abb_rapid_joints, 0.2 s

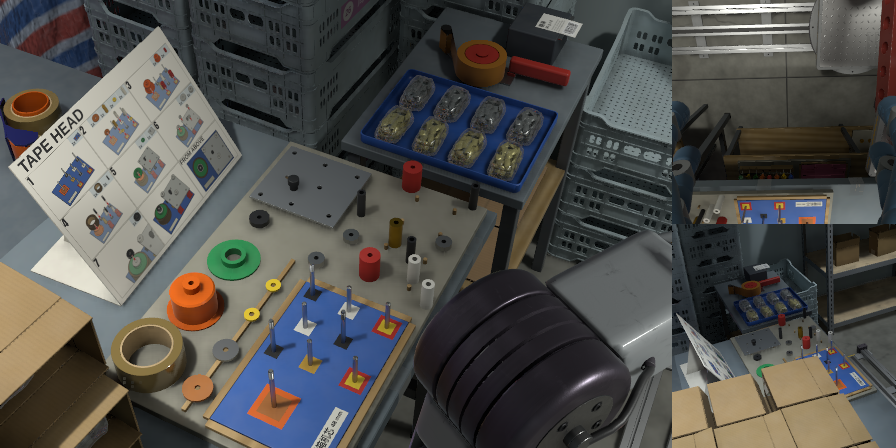R joints 121 2 107 0 71 149, 88 -363 355, 0 0 -100, 0 100 0, 126, tips 18 -74 147, 18 74 147, -18 74 147, -18 -74 147. Torso joints 334. Base. Camera 232 298 1169, 32 -61 -72, -89 -46 0
MoveAbsJ [121.0,2.0,106.5,0.0,71.4,149.0], vmax, fine, tool0;
g_MoveTo 126.1;
Set_thumb [18.4,-73.8,146.7];
Set_index [18.4,73.6,146.7];
Set_middle [-18.4,73.6,146.7];
Set_ring [-18.4,-73.6,146.7];
Set_torso [334.4];
Set_base [0.0,0.0,0.0];

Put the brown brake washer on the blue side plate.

MoveAbsJ [120.9,2.1,106.5,0.0,71.5,149.1], vmax, fine, tool0;
Set_base [0.0,-33.6,0.0];
